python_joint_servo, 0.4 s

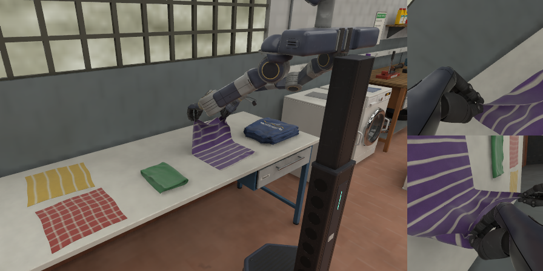R joints 15 59 -66 29 92 -51 -129, 688 -111 997, 62 0 -79, -30 93 -23, 0, tips 15 48 121, 16 59 126, 3 55 124, -13 51 122, -28 53 109. L joints 24 57 -84 58 13 -40 61, 697 133 1032, 26 0 -97, -97 0 -26, 0, tips 14 -41 125, 21 -51 126, 4 -49 124, -12 -47 122, -28 -49 109. Torso joints 809. Base. Camera -591 1082 1611, 72 -57 -40, -62 -79 0
right.servo_j([0.257, 1.031, -1.145, 0.511, 1.608, -0.892, -2.255])
right.gripper.move(0.000)
right.move_thumb(0.015, 0.048, 0.121)
right.move_index(0.016, 0.059, 0.126)
right.move_middle(0.003, 0.055, 0.124)
right.move_ring(-0.013, 0.051, 0.122)
right.move_little(-0.028, 0.053, 0.109)
left.servo_j([0.426, 0.987, -1.474, 1.006, 0.225, -0.699, 1.072])
left.gripper.move(0.000)
left.move_thumb(0.014, -0.041, 0.125)
left.move_index(0.021, -0.051, 0.126)
left.move_middle(0.004, -0.049, 0.124)
left.move_ring(-0.012, -0.047, 0.122)
left.move_little(-0.028, -0.049, 0.109)
torso.move(0.809)
base.move(0.000, 0.000, 0.000)

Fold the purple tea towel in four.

right.servo_j([0.258, 1.030, -1.146, 0.513, 1.607, -0.891, -2.254])
right.move_thumb(0.019, 0.071, 0.108)
right.move_index(0.020, 0.038, 0.117)
right.move_middle(0.004, 0.048, 0.121)
left.servo_j([0.423, 0.988, -1.473, 1.002, 0.226, -0.698, 1.072])
left.move_thumb(0.020, -0.077, 0.105)
left.move_index(0.019, -0.030, 0.115)
left.move_middle(0.005, -0.041, 0.120)
left.move_little(-0.028, -0.050, 0.109)
